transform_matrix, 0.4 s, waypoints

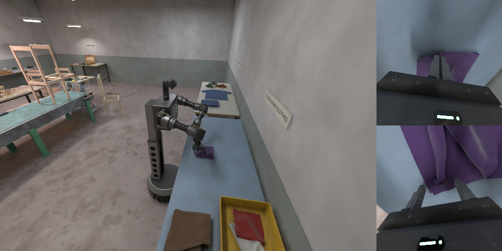R 430 -138 30, 15 0 -99, 99 -1 15, 72. L 438 28 29, 41 0 -91, 91 0 41, 4. Base. Camera 506 -1493 1180, -13 85 -50, 99 16 2
right matrix: 0.006 0.989 0.145 0.430 1.000 -0.006 0.002 -0.138 0.003 0.145 -0.989 0.030; gripper: 0.072
left matrix: 0.003 0.912 0.410 0.438 1.000 -0.002 -0.005 0.028 -0.004 0.410 -0.912 0.029; gripper: 0.004
base: 0.000 0.000 0.000

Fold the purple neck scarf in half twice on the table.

right matrix: 0.006 0.992 0.123 0.427 1.000 -0.006 0.002 -0.138 0.003 0.123 -0.992 0.030
left matrix: 0.004 0.912 0.411 0.438 1.000 -0.002 -0.005 0.028 -0.004 0.411 -0.912 0.029; gripper: 0.001
